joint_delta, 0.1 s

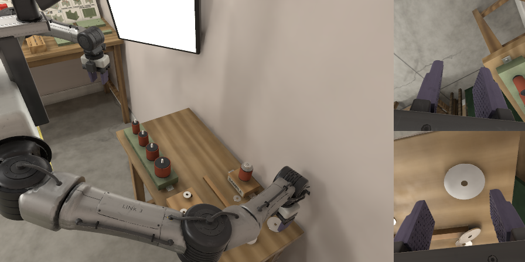R joints 78 46 -91 58 88 -78 12, 633 -445 49, 0 1 -100, 0 -100 -1, 69. L joints 100 80 -99 135 92 -90 99, 351 349 189, 0 0 -100, 70 -72 0, 39. Torso joints 273. Base. Camera 131 -699 842, 42 61 -67, 85 -53 6

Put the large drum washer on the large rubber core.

R491488503465500509477500 B500500500
